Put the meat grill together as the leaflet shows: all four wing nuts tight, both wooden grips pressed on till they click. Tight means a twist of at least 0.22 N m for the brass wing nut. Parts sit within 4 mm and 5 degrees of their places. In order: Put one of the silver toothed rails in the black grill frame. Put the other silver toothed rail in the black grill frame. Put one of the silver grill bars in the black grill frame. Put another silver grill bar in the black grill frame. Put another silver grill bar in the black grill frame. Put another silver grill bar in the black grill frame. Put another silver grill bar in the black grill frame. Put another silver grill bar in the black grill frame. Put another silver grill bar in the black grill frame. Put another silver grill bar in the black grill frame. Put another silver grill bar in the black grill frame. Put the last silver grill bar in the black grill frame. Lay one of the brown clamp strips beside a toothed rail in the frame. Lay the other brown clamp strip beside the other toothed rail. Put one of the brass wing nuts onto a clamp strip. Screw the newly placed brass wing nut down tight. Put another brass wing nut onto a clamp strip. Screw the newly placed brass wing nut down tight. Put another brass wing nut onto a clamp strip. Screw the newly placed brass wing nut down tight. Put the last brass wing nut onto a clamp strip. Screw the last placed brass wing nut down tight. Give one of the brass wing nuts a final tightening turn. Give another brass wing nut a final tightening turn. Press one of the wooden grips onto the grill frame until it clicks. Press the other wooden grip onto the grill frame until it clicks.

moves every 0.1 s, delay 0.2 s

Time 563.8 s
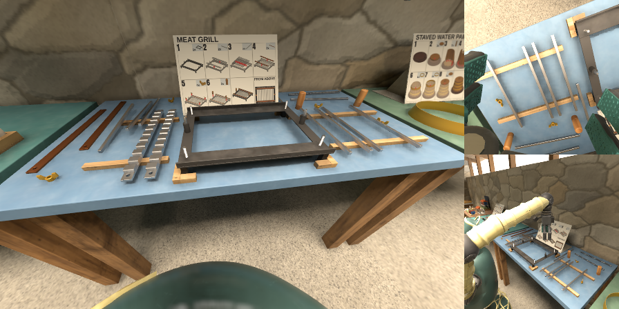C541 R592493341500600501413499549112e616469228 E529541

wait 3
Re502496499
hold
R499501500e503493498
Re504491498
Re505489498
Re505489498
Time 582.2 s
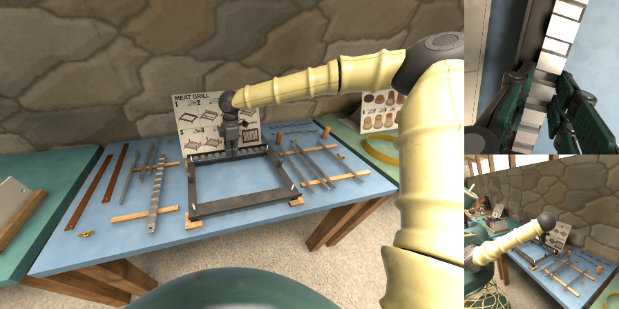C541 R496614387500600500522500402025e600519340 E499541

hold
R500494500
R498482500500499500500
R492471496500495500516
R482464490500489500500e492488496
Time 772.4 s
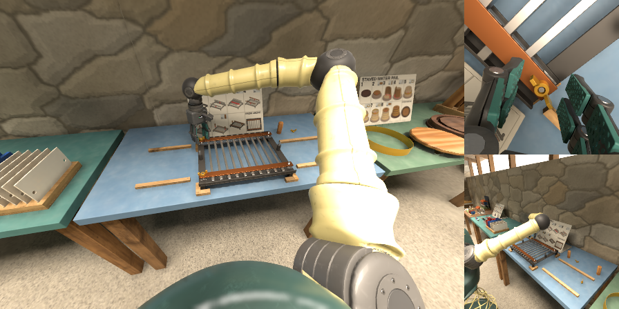C541 R459609410499600499441499419050e573530378 E469541

R500501500500449500500e503512504
R500500500500449500500
R500500500500449500500e503511503
R499499500500449500500
R499500499500449500500e503510503
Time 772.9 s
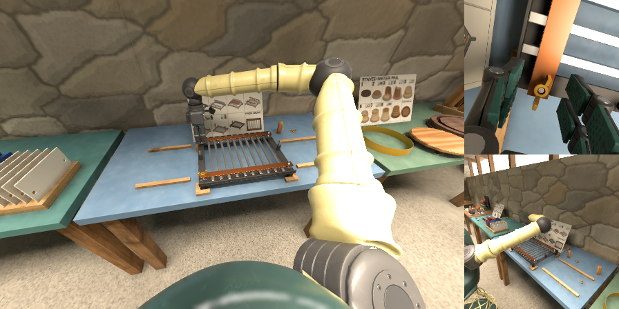C541 R458609410500600499535500406050e575536380 E469541

R500499499500449501500
R500500500500449500500e503509502
R499500500500449500500
R499500499500450500500e502509502
R500499499500449500500
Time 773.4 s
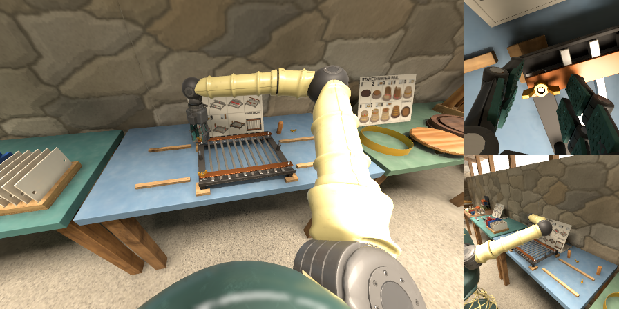C541 R458609410500600499598500478050e575541382 E469541

R501500500500449500500e503509502
R500500500500449501500
R500500500500449500500e501509502
R499499499500452500500
R499500499500469500500
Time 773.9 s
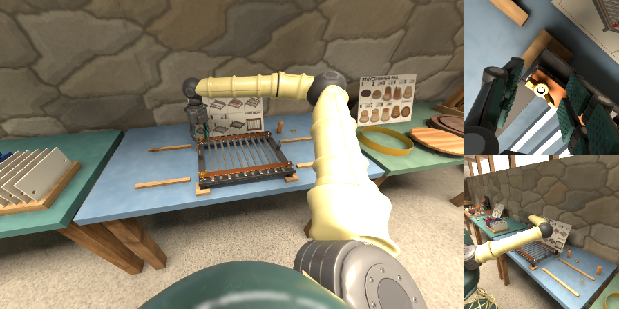C541 R459609410499600500572501569050e576545383 E469541

R500500499500488500500
hold
R499500500
R499500500500501500460
R500500499500501500460
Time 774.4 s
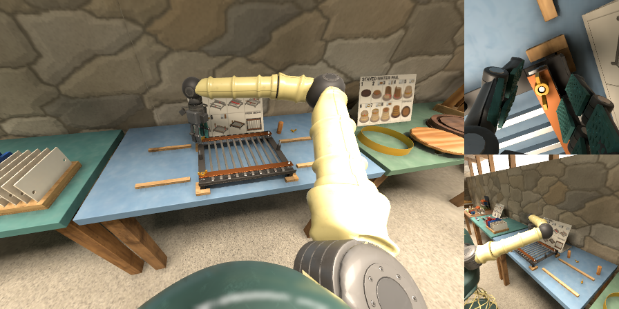C541 R458609410499600500550501587050e576546383 E469541

R500499499500500500460
R500499500500500500473
hold
hold
hold
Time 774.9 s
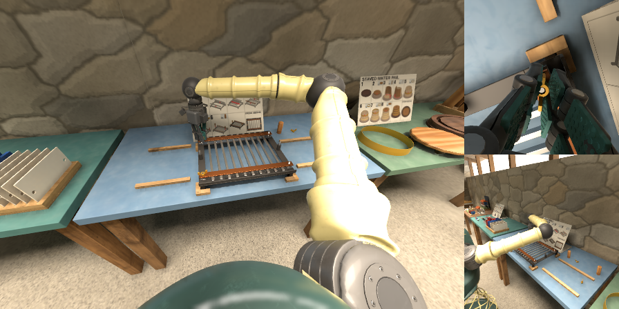C541 R458609410499600499550501586010e576546383 E469541

hold
R500499500500502500500
R500499500500519500500e500500500
R500499499500539500500
R500499499500547500500e499494499
R500499499500549499500
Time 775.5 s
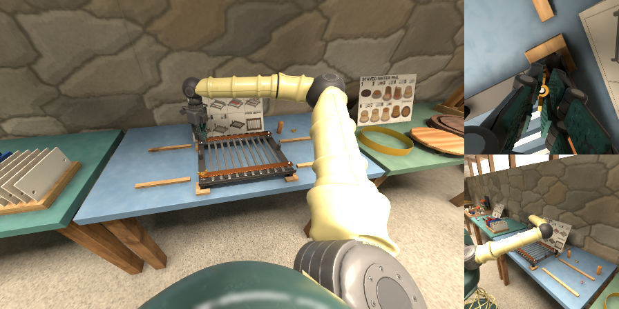C541 R458609410499600499567501574010e576545383 E469541

R500499500500550499500e499492498
R500499500500549499500
R500499500500549499500e499493498
R500499499500549500500
R500499499500550500500e498492498
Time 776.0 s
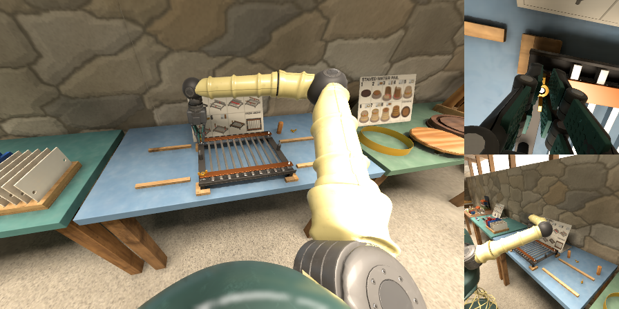C541 R458609410499600499600501498010e576542382 E469541

R500499499500551499500
R500499499500551499500e497491498
R500499499500552499500
R500499499500552500500e498490497
R500499499500551500500
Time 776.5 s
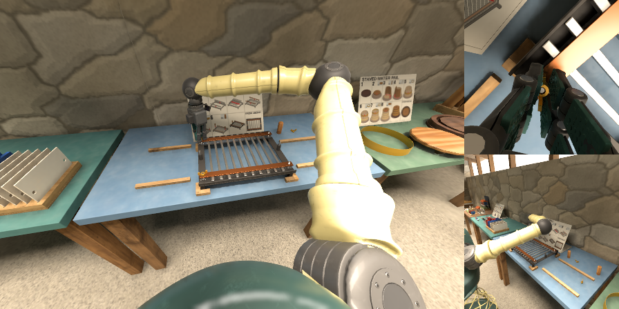C541 R459609410499600500546500411010e575536380 E469541

R500499499500551500500e497491497
R500499499500551500500
R500499499499552500500e496489497
R500499499499553500500e496490497
R500499499500552500500
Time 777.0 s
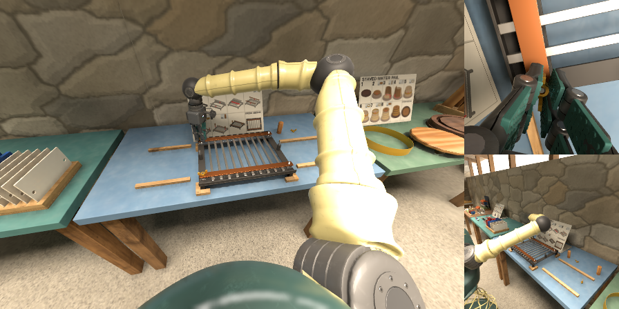C541 R458609410499600500451500413010e573530378 E469541

R500500499500552499500e495488496
R500499499500551500500
R500499499500552500500e495487495
R500499499499551500500
R500499499499552500500e493485494
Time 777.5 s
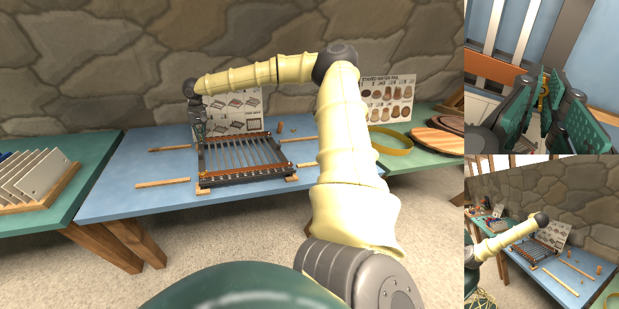C541 R458609410499600500400499494010e571524376 E469541

R500499499500552499500e492485494
R500499499500552499500
R500499499499551500500e491483493
R500499499500552500500e491484493
R500499499500548500500
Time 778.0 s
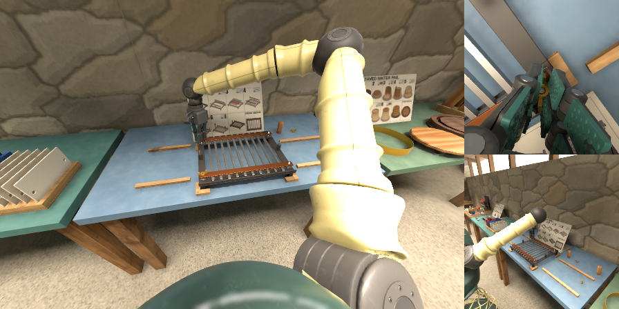C541 R458609410499600500440499580010e567514372 E469541

R500499499500541500500e491486493
R499499499499536500500e485478488
R499499499499526500500e479471484
R499499499500512499500
hold
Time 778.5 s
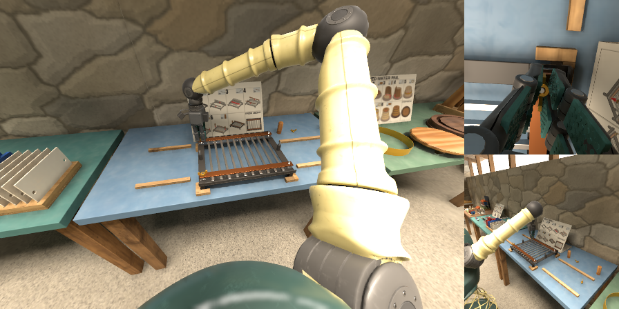C541 R458609410499600500517501599010e560503366 E469541

R500499499500500500500
hold
hold
R499499499500500500540
hold
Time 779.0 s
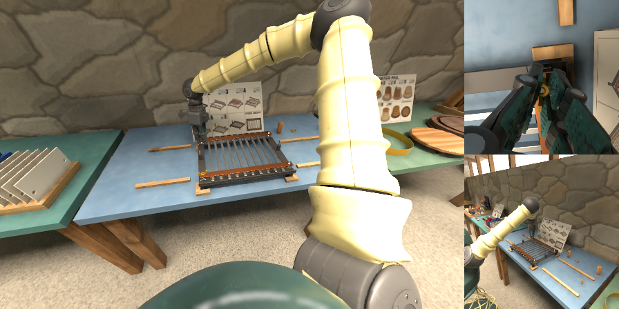C541 R459609410499600500523500597010e559502365 E469541

hold
R500500500
hold
hold
R500495500e497494496
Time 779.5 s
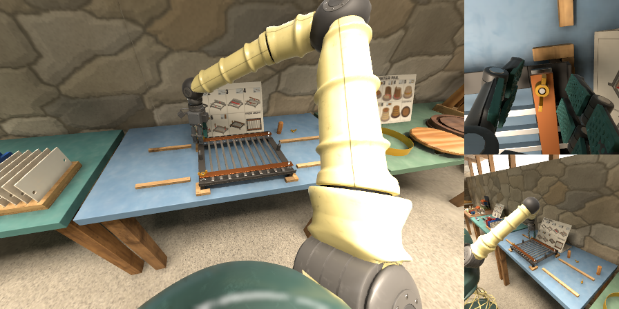C541 R458609410499600500523500597050e559502365 E469541

R500488499e493485490
R499480499e490477483
R499474499e486472478
R500474500e486473477
R500479500e486477480
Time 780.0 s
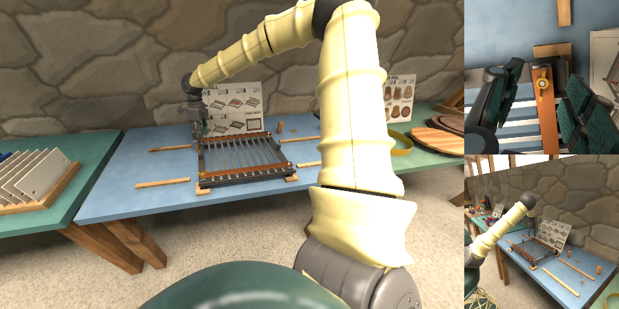C541 R458602410499600500523500597050e555493359 E469541

R500488500e489485487
R500495500
hold
hold
hold
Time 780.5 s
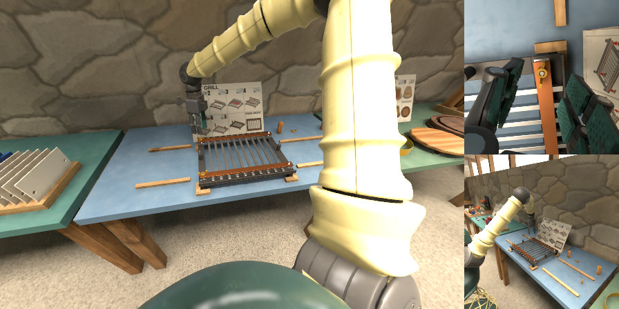C541 R459596410499600500523500597050e551486352 E469541

B500500497
B502500488
B505500474
R501500500 B508500460
R502500500 B510500449
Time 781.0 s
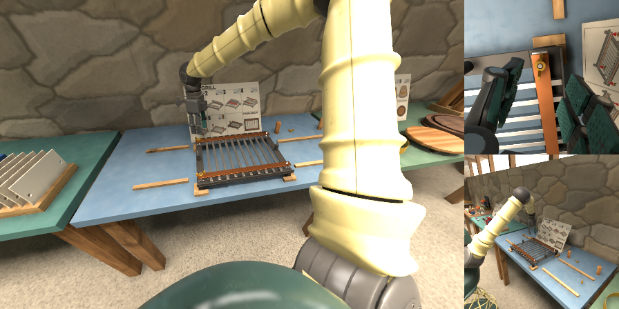C541 R459596410499600500523500597050e551486353 E469541

B512499440
R501499500 B513499432
B514499428
B514499427
B514499427
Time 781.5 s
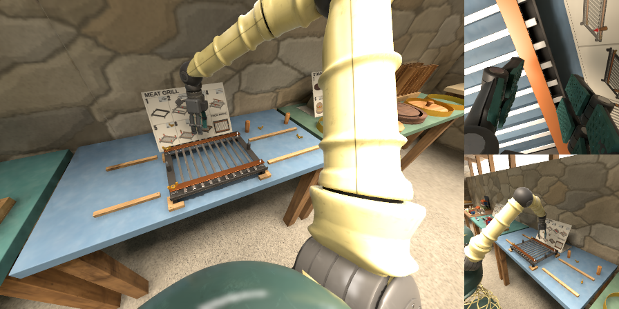C541 R459596410499600500523500597050e548486353 E469541

R500500499 B514499430
B513499436
B511499446
R499499499 B509500456
R498499499 B506500468
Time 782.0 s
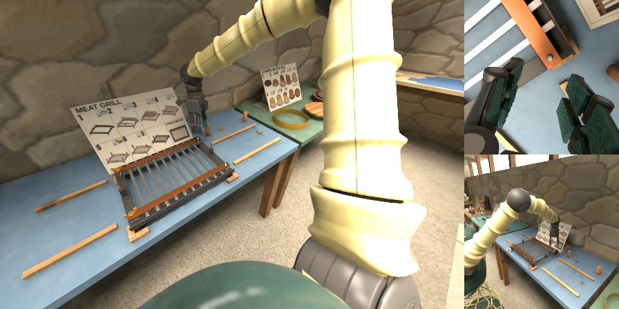C541 R459596410499600500523500597050e551486352 E469541

B504500481
hold
R497500499
hold
hold
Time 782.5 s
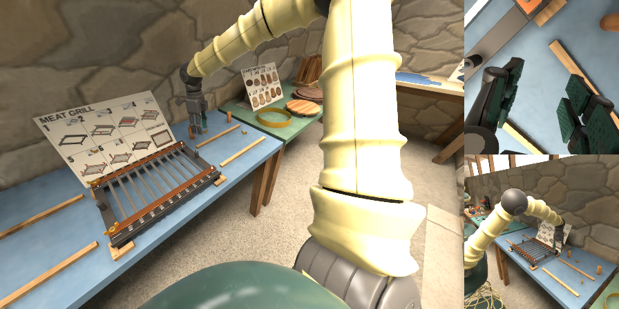C541 R458596410499600500523500597050e551486352 E469541

hold
B500500500 E501500
E515500
E542500
E573500
E596500
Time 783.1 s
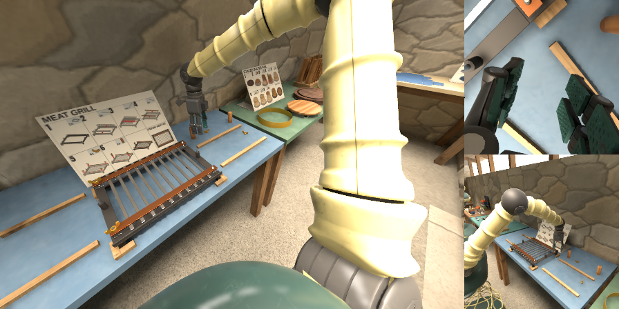C541 R464596411499600500526500597050e555486351 E471541

E599500
E581500
hold
hold
hold
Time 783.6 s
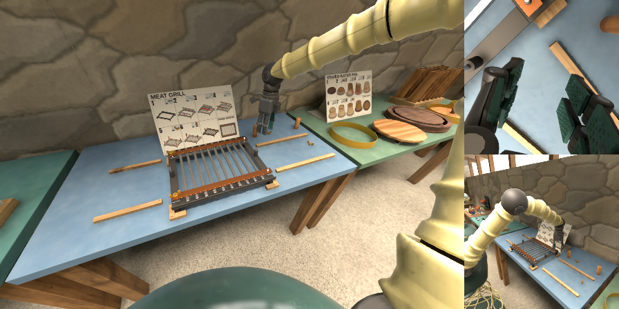C541 R550596407499600500567500575050e603486313 E497541

hold
hold
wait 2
R506500510500492500490
R513500522500484500500
R519501533500477500500e515525518
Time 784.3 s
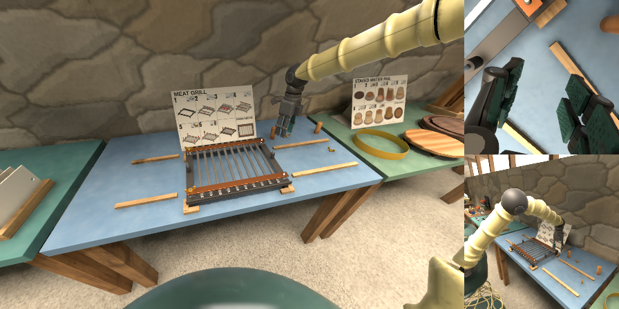C541 R558595405499600501568500573050e608487309 E500541

R523501540500471500500e516531522
R525500542501468500500e513532523
R524501542501468500500e508532523
R524506542501469499500e505533525
R523513540501470499500
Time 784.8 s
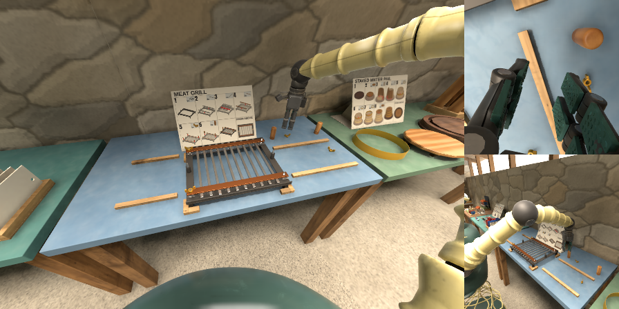C541 R570596425499600500524500597040e615503320 E500541

R518525531501477500500
R511533521501484500500
R505532511501491499500e501521512
R501526504
R500515500
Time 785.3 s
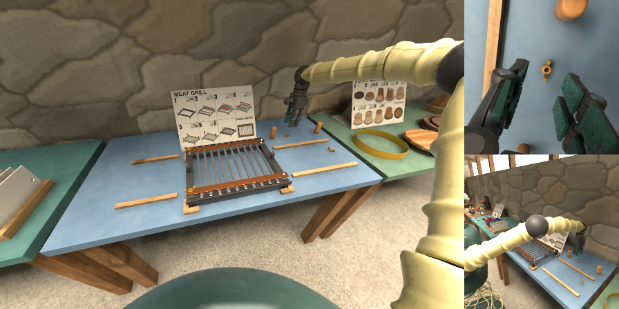C541 R580608442499600500480500598040e615519332 E500541

R499504500501500500500
hold
hold
R499511500
R498522500
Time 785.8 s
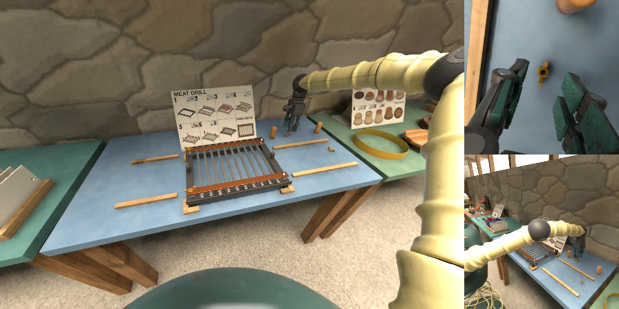C541 R580613443499600501479499598040e615521333 E500541

R498525501
R499522501e500511506
R499515499e502509504
R499509499500500500500
R499503500
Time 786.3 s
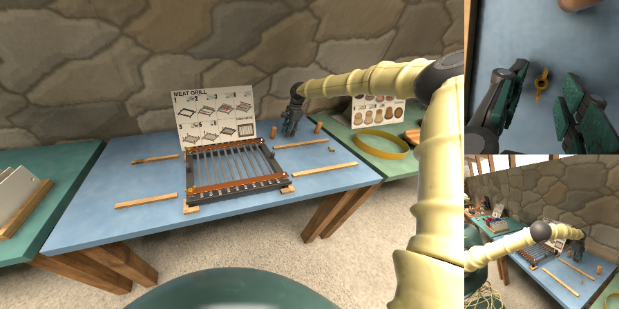C541 R580624443499600501479499598040e615525335 E500541

hold
hold
R500500499500500500460
hold
hold
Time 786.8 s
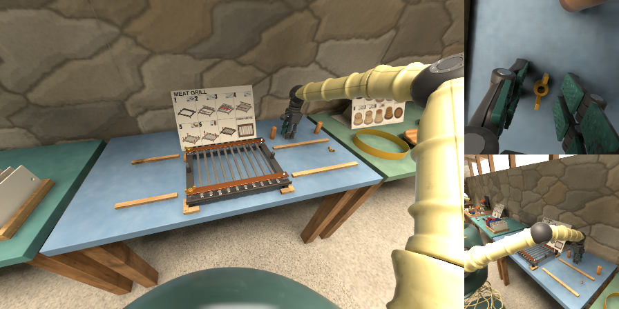C541 R579625443499600501479499598040e615526336 E500541

hold
hold
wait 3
R499486500
R499471500
R499457499500498500500e500484491
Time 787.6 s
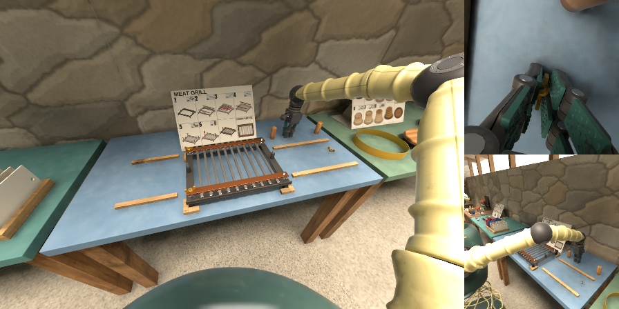C541 R579626443499600501479499598011e615526336 E500541

R498450498500495500500e501483490
R494453496500486500500e502485490
R489462493500477500500e503489492
R487478491500472500500e505495494
R486492490499470500500e505500497
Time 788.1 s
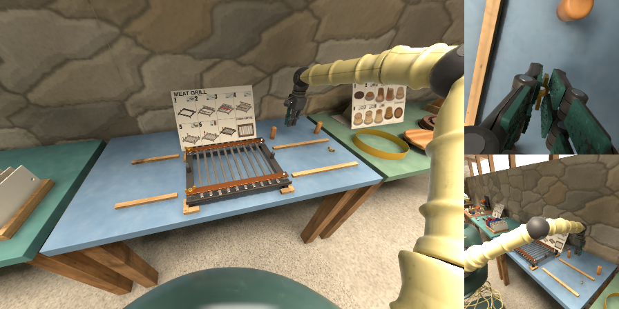C541 R577602442499600501464498593011e616516330 E500541

R487499490499468500500e506503498
R486500491500468500500e506504498
R486499490500468500500e506504498
R486499490500469500500e506504499
R486500490500469500500e506505499
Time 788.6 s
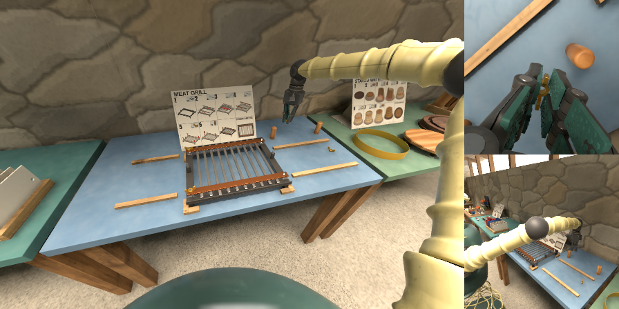C541 R571598437499600501421499562011e618517328 E500541

R486501490500468500500e505505499
R486500490500468500500e505505500
R486499490500469500500e505505500
R486499490499468500500e504505500
R486499490499468500500e504505500
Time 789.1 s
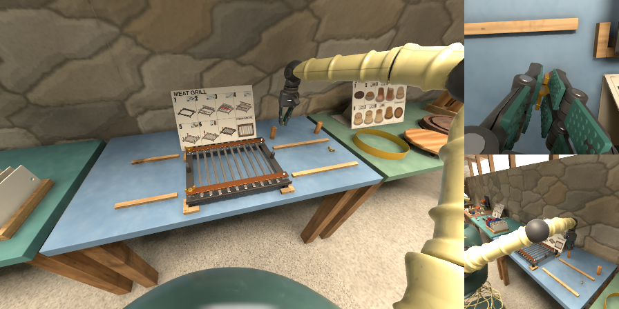C541 R563598431499600501400499499011e622520327 E500541

R486500490500469500500e504505500
R486500490500469500500e504505500
R486500490500468501500e503505501
R486500490500468500500e503505501
R486499490500469500500e503506501
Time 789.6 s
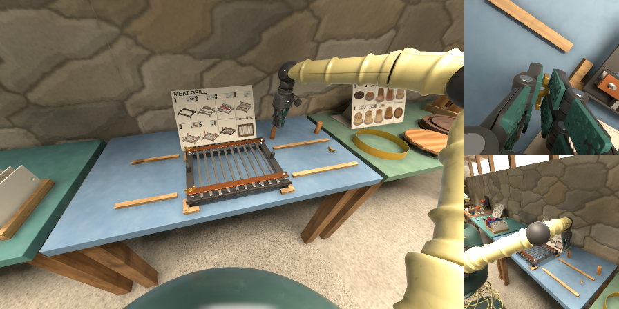C541 R555598425499600500419500441011e624522328 E500541

R486499490500469500500e502505502
R486500491500468500500e501505502
R486500490499468500500e501505502
R486500490499469500500e501506502
R487499490500469500500e501505502
